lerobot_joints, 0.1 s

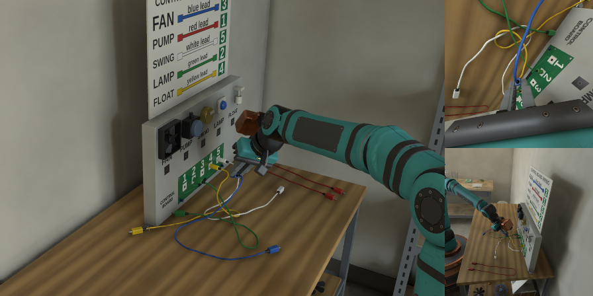R joints 24 1 103 22 45 -2, 746 -236 109, 59 4 -81, 43 83 35, 12. Base. Camera -67 721 778, 61 -67 -43, -72 -69 4
{"j1.pos": 23.8, "j2.pos": 1.4, "j3.pos": 102.8, "j4.pos": 22.4, "j5.pos": 45.1, "j6.pos": -2.4, "grip.pos": 11, "forward.pos": 0.0, "left.pos": 0.0, "turn_left.pos": 0.0}

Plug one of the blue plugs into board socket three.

{"j1.pos": 28.2, "j2.pos": 3.9, "j3.pos": 103.3, "j4.pos": 40.6, "j5.pos": 47.0, "j6.pos": -25.6, "grip.pos": 0, "forward.pos": 0.1, "left.pos": 0.0, "turn_left.pos": 0.0}
